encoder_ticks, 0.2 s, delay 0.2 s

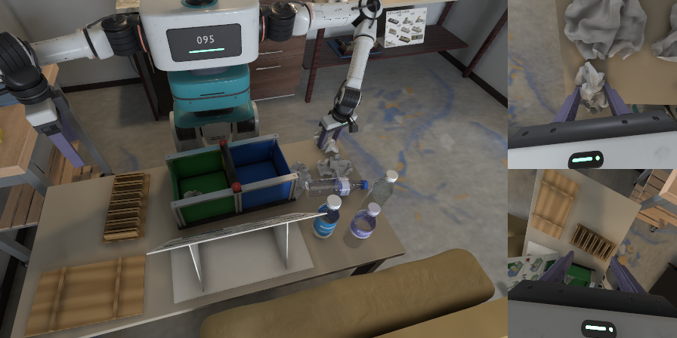R joints 85 74 -59 114 -80 115 -66, 367 -371 1082, 0 0 -100, -95 -30 0, 90. L joints 80 99 -120 122 -105 63 -140, 206 437 778, -14 -4 -99, 24 -97 0, 56. Torso joints 384. Base. Camera 928 -20 1616, -61 13 -79, 19 98 1
3020,2891,1380,3341,1141,3358,1295,90,2963,3173,687,3435,850,2766,452,56,384,0,0,2048

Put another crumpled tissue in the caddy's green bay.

3020,2891,1380,3341,1141,3358,1295,90,2963,3173,687,3435,850,2766,452,48,384,0,0,2048
